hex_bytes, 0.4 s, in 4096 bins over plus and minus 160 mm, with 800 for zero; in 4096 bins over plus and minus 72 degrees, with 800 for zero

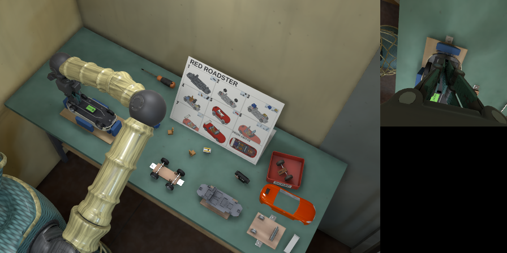R -466 1495 1002, -1 100 1, 54 0 84, 7. Camera 2355, 1 87 50, 100 -1 0

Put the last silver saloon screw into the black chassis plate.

7FF802820800800800FFF
